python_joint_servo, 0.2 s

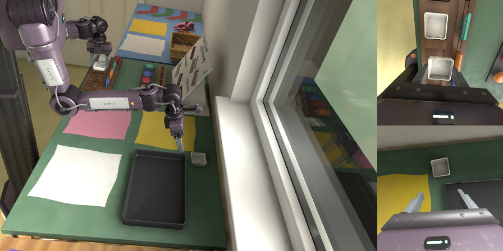R joints 10 3 13 94 -3 -87 4, 548 -336 94, 29 -8 -96, -24 -97 0, 85. L joints -37 4 2 135 30 -99 -135, 261 276 89, 1 -1 -100, 96 -26 1, 59. Torso joints 795. Base. Camera 246 -1150 846, 29 74 -61, 96 -25 16
right.servo_j([0.174, 0.052, 0.225, 1.640, -0.057, -1.520, 0.075])
right.gripper.move(0.085)
left.servo_j([-0.638, 0.064, 0.038, 2.357, 0.528, -1.733, -2.351])
left.gripper.move(0.059)
torso.move(0.795)
base.move(0.000, 0.000, 0.000)

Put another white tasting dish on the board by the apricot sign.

right.servo_j([0.176, 0.053, 0.223, 1.638, -0.057, -1.520, 0.076])
left.servo_j([-0.676, 0.003, 0.077, 2.328, 0.556, -1.664, -2.431])
left.gripper.move(0.055)
